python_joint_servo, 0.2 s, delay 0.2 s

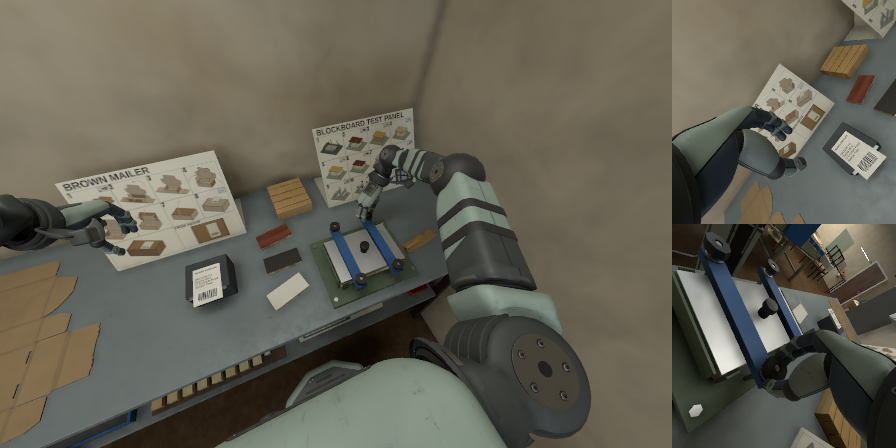R joints 99 31 13 46 -36 -78 -103, 530 -316 105, -1 0 -100, -38 93 0, 29, tips 13 19 104, 20 61 105, 5 60 105, -8 34 56. L joints 161 47 36 118 50 -10 -34, 484 243 349, 1 0 -100, -99 17 -1, 36, tips 12 -15 104, 20 -63 105, 6 -63 105, -8 -34 55. Torso joints 818. Base. Head -23 53. Camera 123 -29 694, 56 -24 -80, -39 -92 0
right.servo_j([1.733, 0.542, 0.219, 0.811, -0.625, -1.365, -1.798])
right.gripper.move(0.029)
right.move_thumb(0.013, 0.019, 0.104)
right.move_index(0.020, 0.061, 0.105)
right.move_middle(0.005, 0.060, 0.105)
right.move_ring(-0.008, 0.034, 0.056)
left.servo_j([2.810, 0.812, 0.633, 2.062, 0.879, -0.182, -0.589])
left.gripper.move(0.036)
left.move_thumb(0.012, -0.015, 0.104)
left.move_index(0.020, -0.063, 0.105)
left.move_middle(0.006, -0.063, 0.105)
left.move_ring(-0.008, -0.034, 0.055)
torso.move(0.818)
base.move(0.000, 0.000, 0.000)
head.move(-0.398, 0.919)

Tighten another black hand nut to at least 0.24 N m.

right.servo_j([1.734, 0.543, 0.217, 0.812, -0.626, -1.364, -1.798])
right.gripper.move(0.010)
right.move_thumb(0.015, 0.041, 0.098)
right.move_index(0.019, 0.050, 0.103)
right.move_middle(0.004, 0.048, 0.101)
right.move_ring(-0.009, 0.034, 0.052)
left.servo_j([2.812, 0.813, 0.634, 2.064, 0.879, -0.182, -0.588])
left.gripper.move(0.035)
left.move_middle(0.006, -0.064, 0.105)
